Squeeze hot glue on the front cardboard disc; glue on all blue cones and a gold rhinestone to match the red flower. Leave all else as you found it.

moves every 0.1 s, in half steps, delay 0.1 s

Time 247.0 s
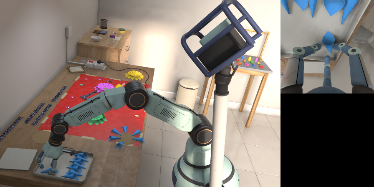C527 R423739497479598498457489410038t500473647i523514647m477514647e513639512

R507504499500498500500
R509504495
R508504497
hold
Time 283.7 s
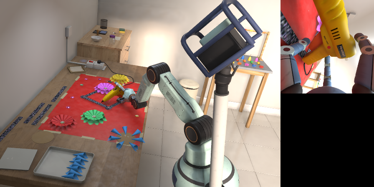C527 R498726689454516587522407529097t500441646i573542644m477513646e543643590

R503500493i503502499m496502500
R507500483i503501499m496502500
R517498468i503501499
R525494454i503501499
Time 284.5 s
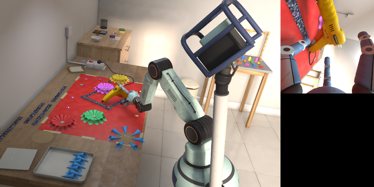C527 R506723674454516587522407529105t500442646i579546642m472516646e544633584

hold
hold
R461490484501492496500t500505500i485492505m505497500
R418478467505486493500t500511500i480489505m510494500
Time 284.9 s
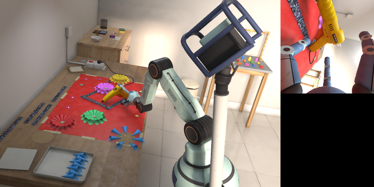C527 R503722673452516586521407529103t500443646i578545642m473516646e543633583

R384466450506480491500i481489504
R366460436506474490500i486492501m504498500
R368454426504474489500i488493501m504498500
R383448421497478492500t500503500i488493500m502499500
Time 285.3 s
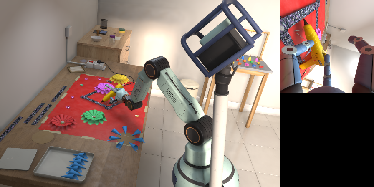C527 R475714659440517578509404528074t500453646i556533646m481511646e537628573

R439456420468494498500t500511500i489493500
R503472422440514504500t500512500i489494500
R553498416425528509500t500512500i489494500
R580522407422534508500t500512500i489494500
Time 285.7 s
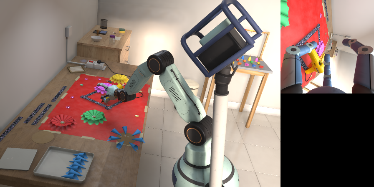C527 R472709641444543571515421559055t500464646i543525646m483510646e542613558

R585524390427528495500t500511500i490494500
R577510378438512484500t500511500i490494500
R572488367445500476500t500505500i490494500
R570478368451494472500t500505500i490494500
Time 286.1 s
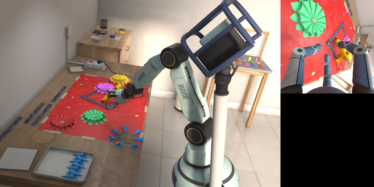C527 R489711614457576549518455587037t500477646i532518646m483510646e557598543

R573498376455492471500t500504500i490494500
R578532391460494471500t500503500i490494500
R576564412466498471500t500501500i498499500m501499500
R572580427472502474500t500504499i497498499m506497498
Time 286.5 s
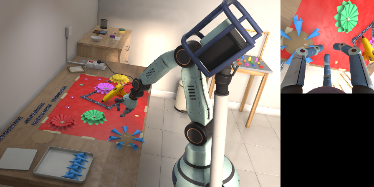C527 R505717589472593522508479597027t500480646i521512646m483510646e565593535

R556568447478504480500t500501500i496498500m500500501
R535542467485502488500t500502499i496498499m502499499
R519522484t500504498i492496497m505497497
Rt500498500i498499500m498501500
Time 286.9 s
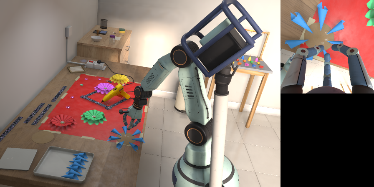C527 R514727580482598512508489599020t500483645i518510645m486508645e562595537

hold
Rt500496502
hold
hold
R458512513
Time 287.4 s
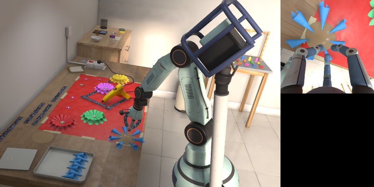C527 R515728581482598512508489599024t500480647i517510646m483510646e561595537

R415524529
R398538535499500497500
R408542530
R448534518
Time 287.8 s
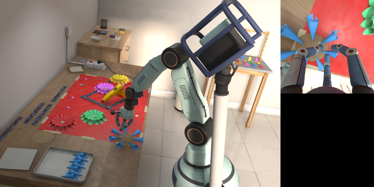C527 R498734586484598511508490599024t500480647i517510646m483510646e547604546

R485526505
R503520497
R509516495
R514508491
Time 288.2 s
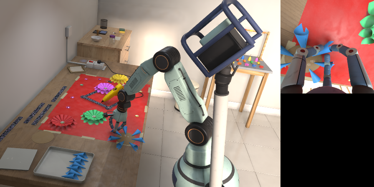C527 R494739587483598511508490599024t500480647i517510646m483510646e544607548

R523502485
R523498485
R523500485
R517500490
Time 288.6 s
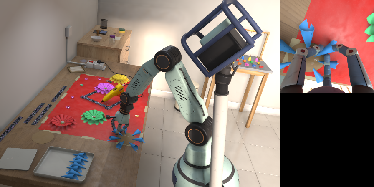C527 R498740584483598512508490599024t500480647i517510646m483510646e546605546

R509498495
R503488499
R499476504501496498500
R505476515508466490500
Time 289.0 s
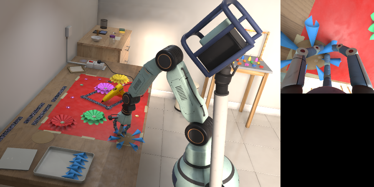C527 R500738583483598512507490599024t500480647i517510646m483510646e548604545

R514486525515436484500
R517494528516422481500
R517496528517418479500
R518498531516416476500
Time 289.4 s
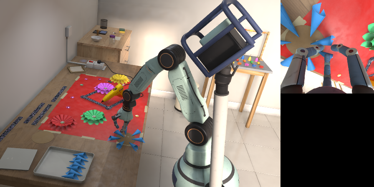C527 R503735589488598515459482589024t500480647i517510646m483510646e549603545

R518500531514418475500
R518502531512418475500
R517506526511426477500
R512514513506454485500
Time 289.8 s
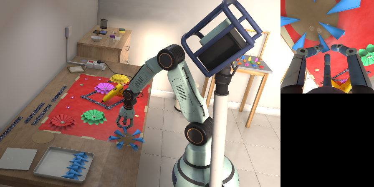C527 R507735595496598519412487546024t500480647i517510646m483510646e548604547

R504520501
R500520494
R502516490
R504508484500504500500
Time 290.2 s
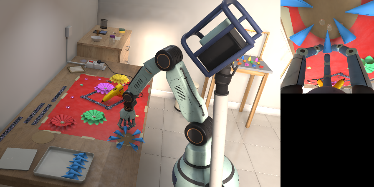C527 R508739596497598520406490534024t500480647i517510646m483510646e546606549

R504502478500508500500
R504500474500510500500
R506500474500510500500
R504500480500508500500
